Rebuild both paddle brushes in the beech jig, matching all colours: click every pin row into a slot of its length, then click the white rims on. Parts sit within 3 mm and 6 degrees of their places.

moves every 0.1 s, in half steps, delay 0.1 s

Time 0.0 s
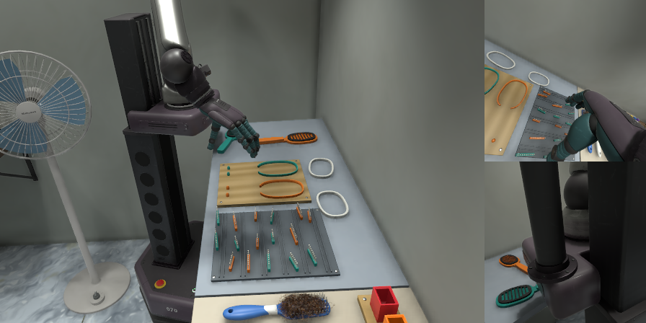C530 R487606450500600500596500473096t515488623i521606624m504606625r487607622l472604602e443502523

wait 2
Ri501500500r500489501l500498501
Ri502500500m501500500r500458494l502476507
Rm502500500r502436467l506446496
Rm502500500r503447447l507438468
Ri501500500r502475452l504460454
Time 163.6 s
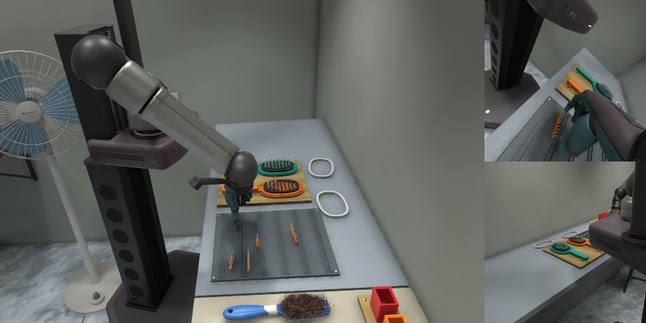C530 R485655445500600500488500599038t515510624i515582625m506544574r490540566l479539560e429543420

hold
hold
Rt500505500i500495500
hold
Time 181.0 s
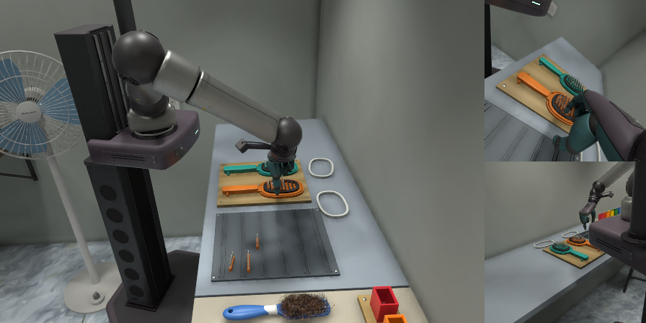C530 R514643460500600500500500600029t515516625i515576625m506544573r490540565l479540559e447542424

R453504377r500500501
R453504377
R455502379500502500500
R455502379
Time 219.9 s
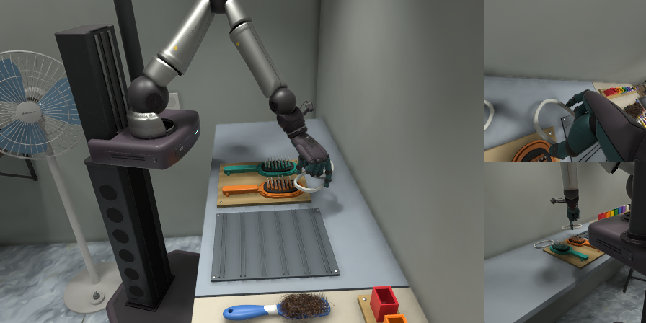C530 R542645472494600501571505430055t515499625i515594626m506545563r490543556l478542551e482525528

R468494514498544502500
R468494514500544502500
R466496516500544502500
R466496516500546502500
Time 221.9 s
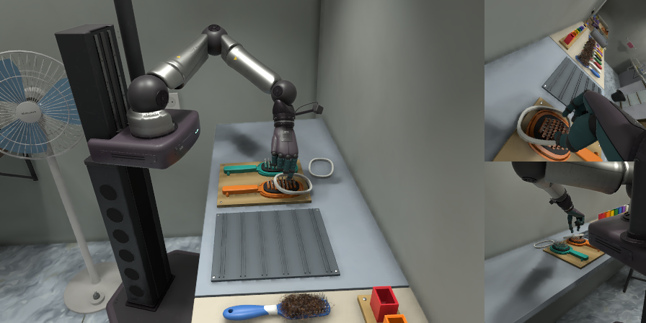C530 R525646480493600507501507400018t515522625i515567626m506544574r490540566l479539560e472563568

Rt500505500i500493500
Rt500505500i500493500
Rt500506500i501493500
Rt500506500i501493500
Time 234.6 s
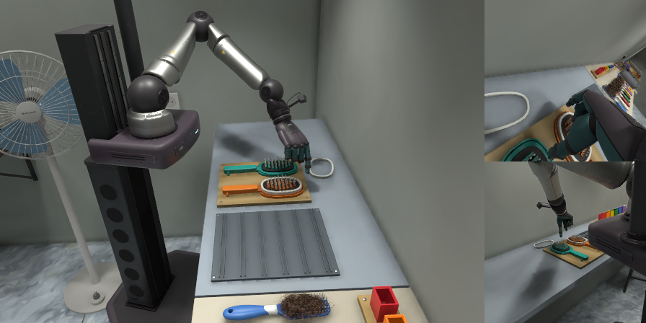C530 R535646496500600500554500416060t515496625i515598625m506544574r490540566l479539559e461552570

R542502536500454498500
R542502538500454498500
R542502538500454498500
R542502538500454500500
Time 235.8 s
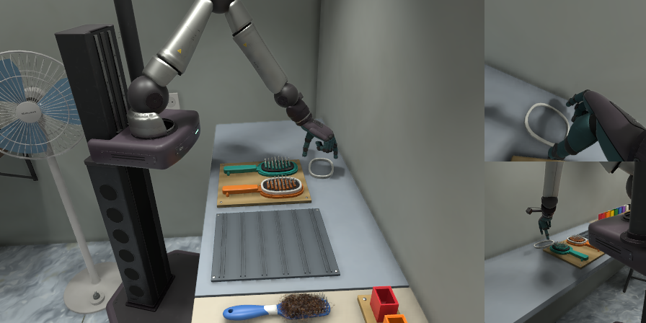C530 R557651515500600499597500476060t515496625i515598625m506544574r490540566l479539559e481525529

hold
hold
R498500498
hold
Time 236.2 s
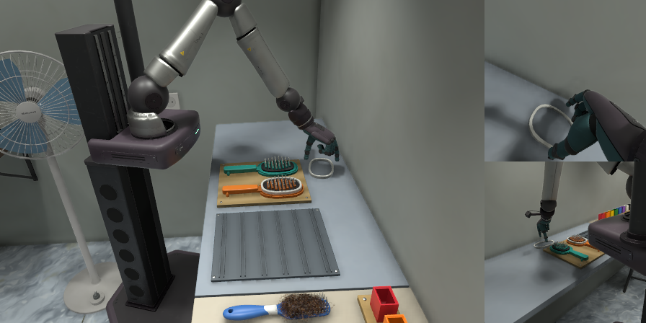C530 R558654516500600500597500477060t515496625i515598625m506544574r490540566l479539559e484527528

hold
R498516498502498500500
R498532500
R498542498e536524472
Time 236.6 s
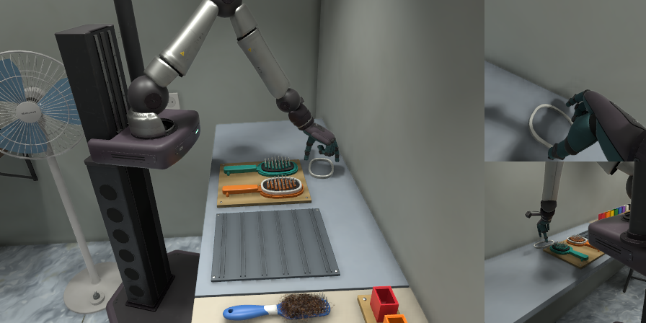C530 R558655516500600500598500478060t515496625i515598625m506544574r490540566l479539559e485528527

R498538500e531524482
R498528498e524518487
R498518500e515514494
R498510498e508508497
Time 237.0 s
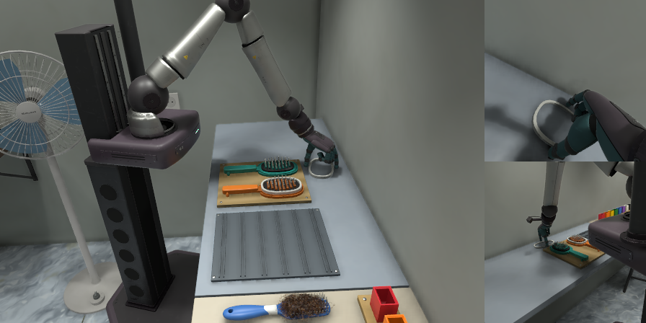C530 R558662516500600500598500478060t515496625i515598625m506544574r490540566l479539559e490531523

Re504504499
hold
R498498500t500503500i500495500
hold
Rt500503500i500495500
Rt500501500i500499500
Rt500505501i500495501m500500499r500500499l500500499
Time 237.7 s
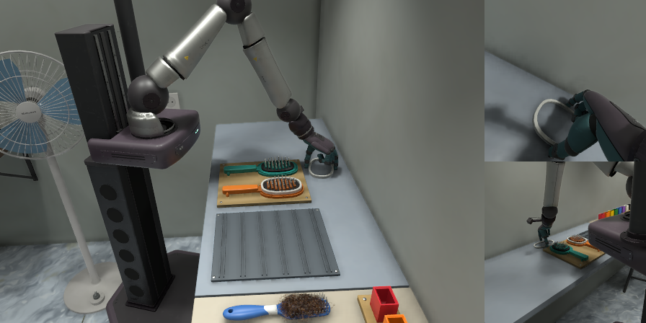C530 R558663516500600500598500478057t515497625i515594625m506544574r490540566l479539559e491532522

Rt500510501i500490501m500500497r500500497l501500497
Rt500511501i500488501
Rt500512501m500500497r500500497
Ri501488501m500500497r500500497l501501497
Rm500500497
Rm500500497r500500497
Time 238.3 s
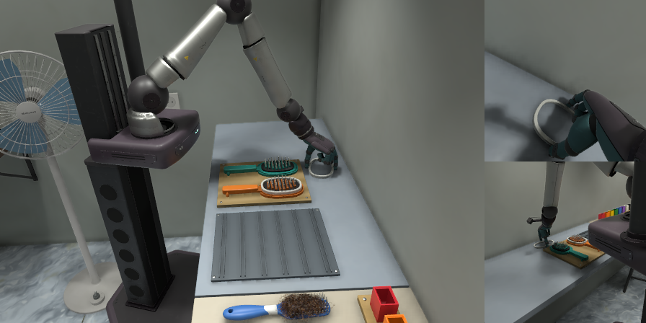C530 R558663516500600500598500478055t515498625i515593626m506544570r490540562l479539556e491532522

Rm500500497r500500497l500500498
hold
R498488500m500500497r500501497l500500498
R498466500
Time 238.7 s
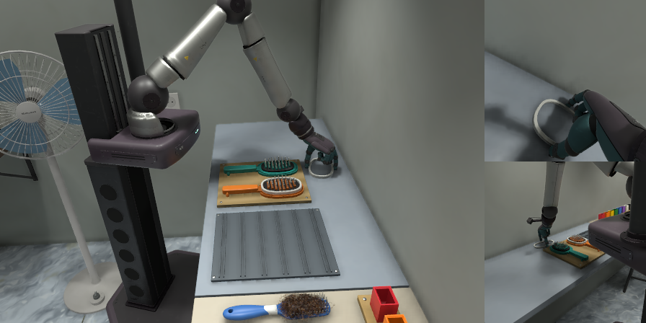C530 R558663516500600500598500478055t515498625i515593626m506544567r490540559l479540553e491532522

R496450498500504500500m500500497l500501499
R492444497498512500500
R486452496498524502500t501512501m500501498r499501499
R480458497498534504500
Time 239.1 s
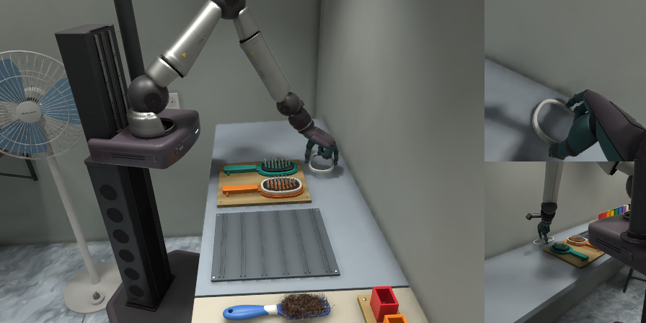C530 R558656516500600500597500476055t515498625i515593626m506544564r490541557l479540552e486528527

R474462499499542504500r499501499l500501499
R470464498500544502500
R466468498500546502500e408602649
R462474497498546502500e418604622
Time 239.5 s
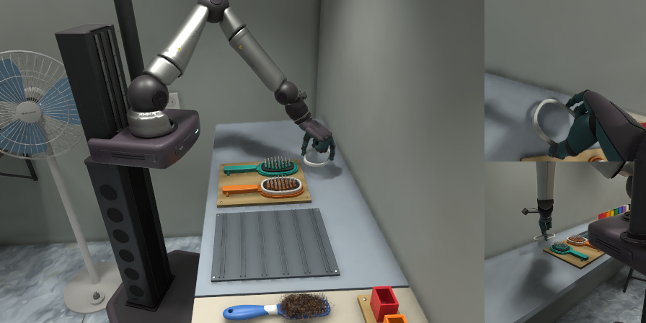C530 R554650515497600500590502456055t515499625i515593626m506545563r490542556l478541551e473536553

R460480497498548502500e429600598
R458484495498548502500e440586573
R457490492499548504500e455580555
R456492494499548504500e458566543
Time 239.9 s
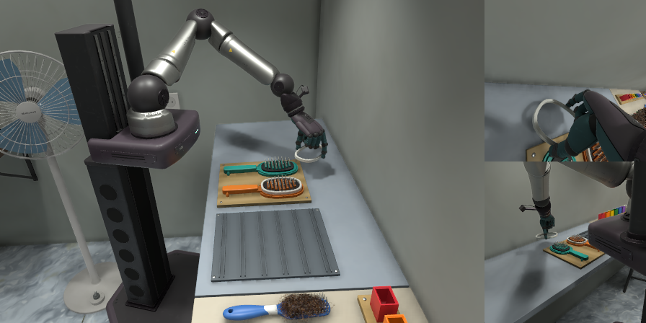C530 R548647515496600500574503433055t515499625i515593626m506545563r490542556l478542551e460552570

R456494494499548504500e465560534
R454496494500546502500e473550525
R454496494500546502500e477544519
R454498494501546504500e486538514
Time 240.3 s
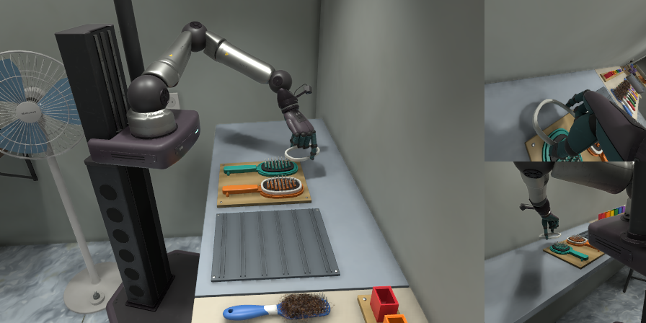C530 R540646515495600502553504415055t515499625i515593626m506545563r490542556l478542551e454562577

R454498494501546504500
R456500494501548504500
R454502494501548504500
R456504494501546504500
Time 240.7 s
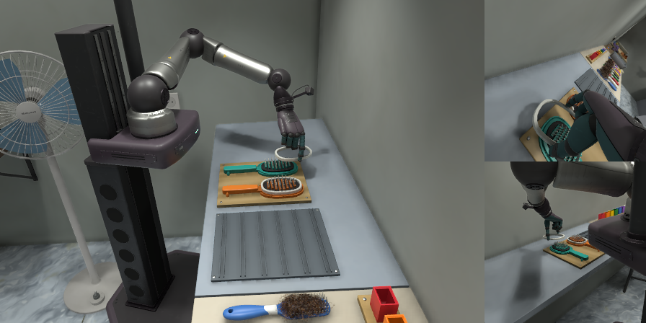C530 R534646514494600504531505405055t515499625i515593626m506545563r490542556l478542551e451567579

R454512494504540502500
R450520494502530502500
R454530494502518502500
R468536496
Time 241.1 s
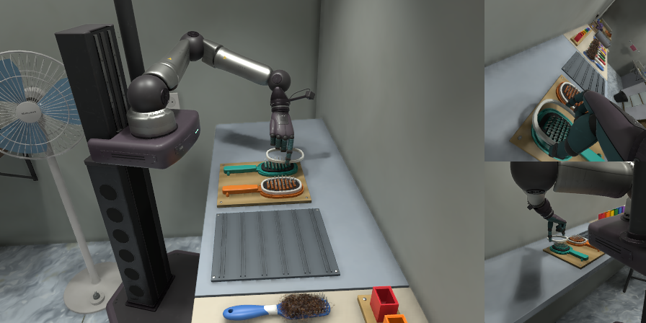C530 R525647513493600507504507400055t515499625i515593626m506545563r490542556l478542551e451570579

R482534498e498522504
hold
hold
hold
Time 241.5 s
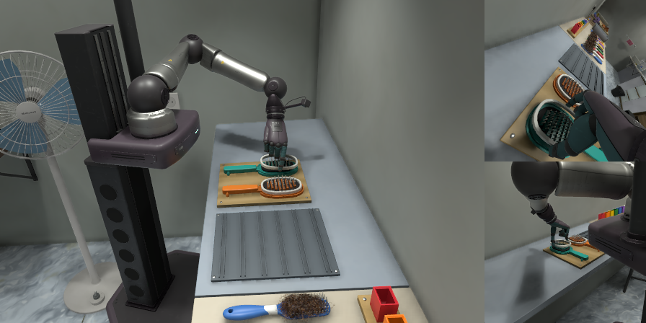C530 R521653513493599507500507400055t515499625i515593626m506545563r490542556l478542551e450573580

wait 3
R496506501500500498500
R494512503
R491514505
R491510505500500498500
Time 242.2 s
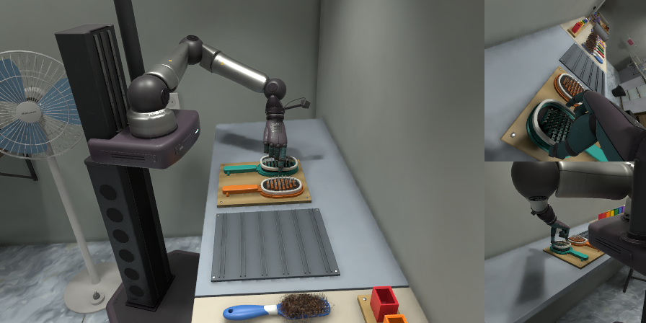C530 R521654513493600507500507400055t515499625i515593626m506545563r490542556l478542551e449573580

R494508503497500494500
R494506503493500491500
R496506501489500489500
R496506501489500489500
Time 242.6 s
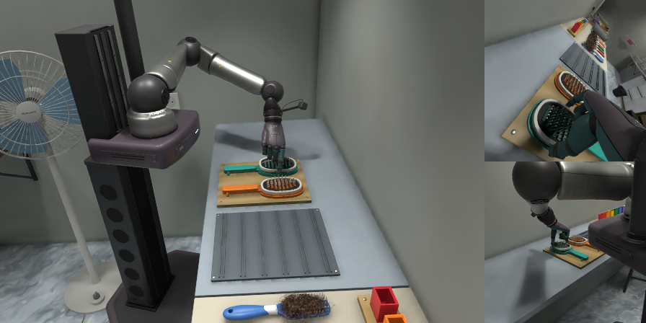C530 R520656514496600506501506400055t515499625i515593626m506545563r490542556l478542551e446575581

R498506500
R498508500497500496500
hold
hold
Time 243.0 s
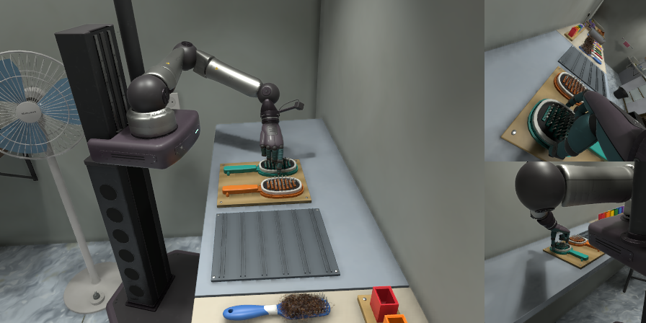C530 R520657514501600501501501400055t515499625i515593626m506545563r490542556l478542551e443579582

hold
R498502498t500506501i500494501r500501500
R498500498t499500500i500499500r500500499
R498498498t500498500i500502500r500499500
R498494500t500497500i500503500r500499500
R500488500
R500480500500500502500t500501500i499500500m500499512r500499510l501497509
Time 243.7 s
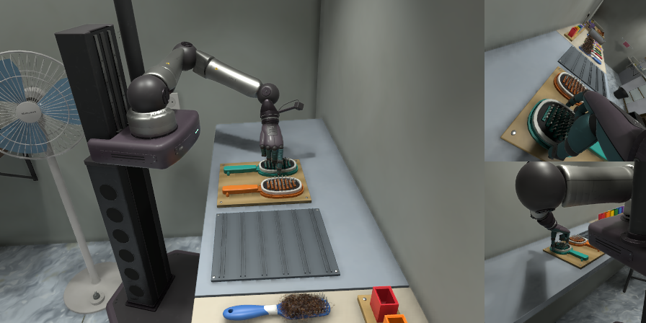C530 R520657514501600500501500400059t515496625i515595626m506545563r490541556l478542551e442579583

R500478500t500505501i500495501m500499511l501498508
R500478500t500503500i500499500m500499510l501498508
Rt500503500i501497500m500500503l500500502
Rt500499499i500503499l500500501
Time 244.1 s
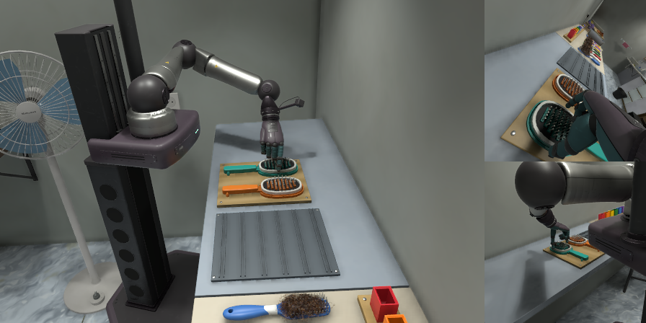C530 R520654514500600500501500400055t515498625i515593626m506544573r490540565l479539559e442577582

Rt500502500i500498500
R498498498t500504500i500496500
hold
Ri500496500
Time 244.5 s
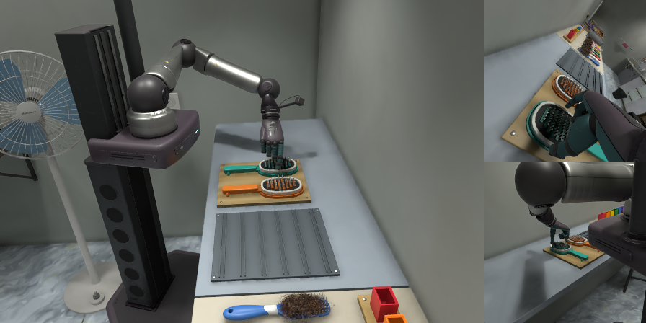C530 R520653514500600500501500400051t515501625i515591626m506543574r490540566l479539560e442576582

Rt500503500i500496500
Rt500503500i500496500
hold
Rt500503500
Rt499500500i500501500
Rt500503500i500496500l500500499
Ri499500500l501500500
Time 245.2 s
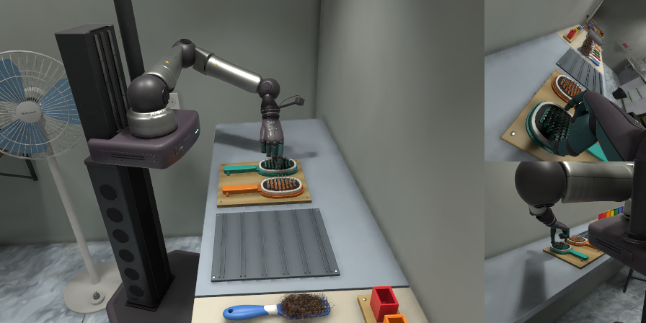C530 R520653514500600500501500400042t515507625i515584626m506543574r490540566l479539559e442576582

Ri500497500
Ri500502500l500500501
Rt500502500i501497500l499500500
R498506498t499500500i500502500l499500500
R498512498l501500500
R498520500t500499500l501500500e500520502
R500524500
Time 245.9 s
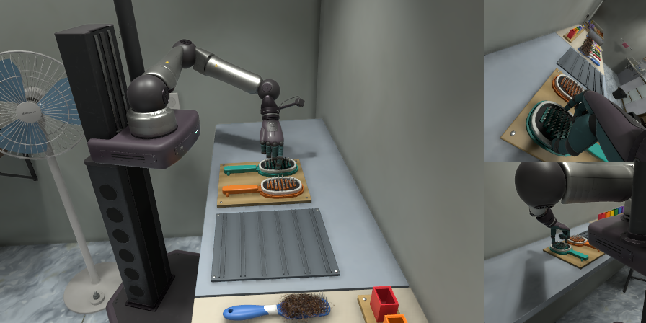C530 R520654514500600500501500400041t515509625i515585626m506543574r490540566l479539560e442577582

R498526500
R498530500t501505500i501495500m500500499r500500499l500500499
R498530500t501509500i501491500m500500497r500500497l500500497
Rt501511500i501490500l501500497
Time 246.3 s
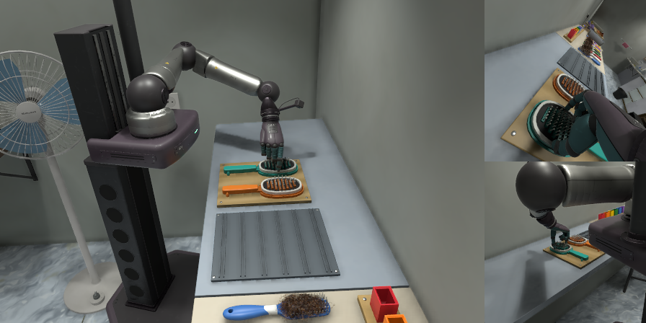C530 R520655514501600500501500400042t514507624i515586625m506543574r490540565l479539559e442579583

Rm500500497r500500497
Rt501509500i501492500m500500497r500500497l501501497
Rt501507500i501493500m500500497
Rt502505500i501495500m500500497r500500497
R498520500t502504501i501497501m500500497r500501498l500501499
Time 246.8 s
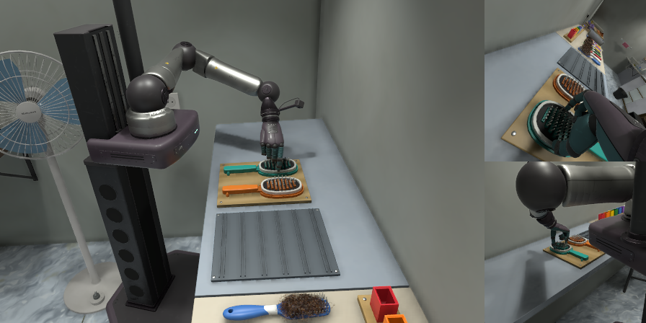C530 R520655514501600500501500400042t514507624i514586625m506543569r490540561l479540555e443579582

R498508500t502503501m500500499r500501499
R498498500t502502501i501498501m500500501r500501501l500500501
R498490500t501499500i500501500m500500504r500500502l501499502
R498480500t501495500i500504500m500500506r500498503l501498503
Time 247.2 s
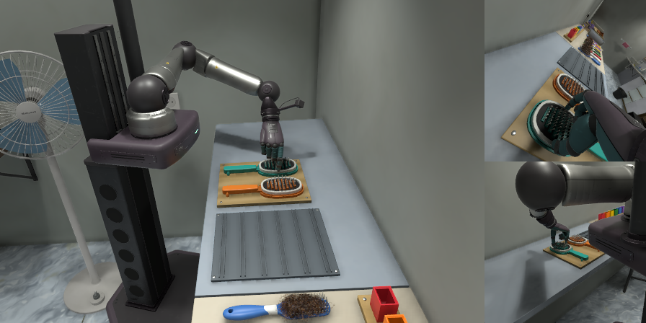C530 R520655514501600500501500400042t514508625i515586625m506543568r490541560l479540554e443578582

R498464498t500494500i500505500m500500506r500498504l500498503
R498444498t500495500l500499503
R498422498r500500502e486466498
R498408498r500501501e486464496
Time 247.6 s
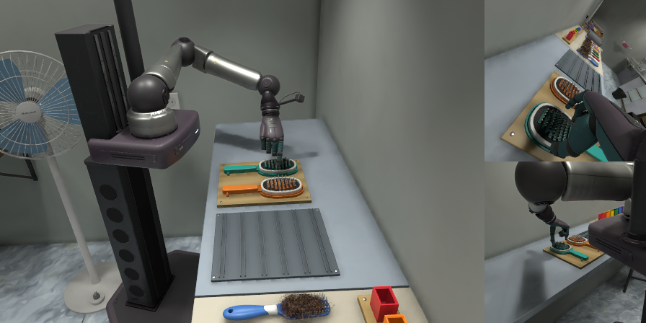C530 R520648514500600500501500400049t515502625i515591625m506543574r490539564l479538558e442575582

R498406498r500501501l500501501
R498414498r500501501
R498430498
R498450498
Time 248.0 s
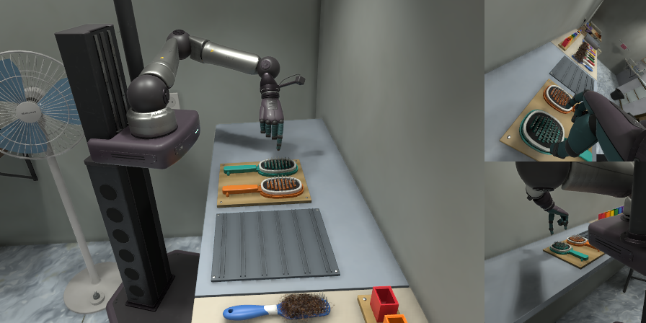C530 R520635514500600500501500400050t515502625i515591625m506543574r490540565l479539559e439568582

hold
hold
hold
R500498500
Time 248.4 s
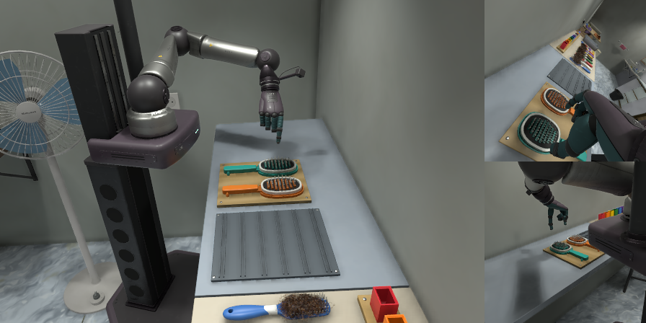C530 R520629514500600500501500400050t515502625i515591625m506543574r490540566l479539559e438565581

hold
hold
R498500498
hold
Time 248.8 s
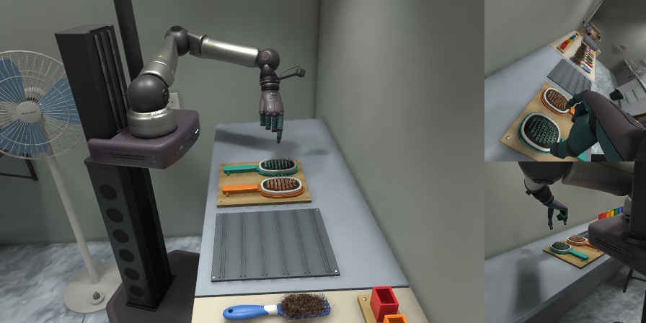C530 R520628514500600500501500400050t515502625i515591625m506543574r490540566l479539559e438565581

hold
hold
hold
hold
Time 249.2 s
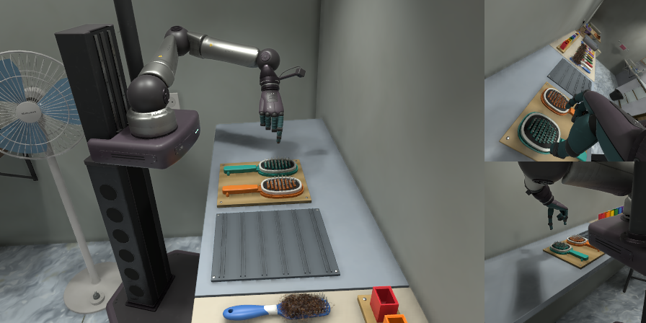C530 R520628514500600500501500400050t515502625i515591625m506543574r490540566l479539559e438565581

done
